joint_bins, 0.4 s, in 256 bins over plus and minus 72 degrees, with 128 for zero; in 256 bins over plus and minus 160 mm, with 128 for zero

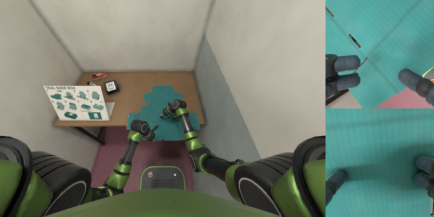R joints -14 12 84 36 -81 101, 548 -48 20, 11 -3 -99, -1 -100 3, 88, tips 0 -52 145, 12 53 146, -12 52 147. L joints -18 -14 118 23 -102 55, 405 90 58, 46 1 -89, -71 -59 -38, 41, tips 0 29 128, 12 -29 130, -12 -29 130. Torso joints 665. Base. Head 0 57. Camera 99 -1 858, 54 0 -84, 0 -100 0

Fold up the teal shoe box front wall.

128 128 128 128 128 128 183 128 128 128 128 128 128 128 128 128 116 124 127 118 133 123 93 128 128 128 128 128 128 128 128 128 128 128 128 128 128 128
